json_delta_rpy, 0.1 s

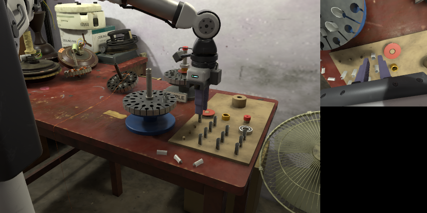R 673 -229 54, 0 0 -100, 98 -22 0, 22. Base. Camera 9 -319 354, 87 28 -41, 30 -95 -1

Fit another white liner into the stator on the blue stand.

{"arm": {"position": {"x": 0.5, "y": 0.8, "z": -5.1}}}
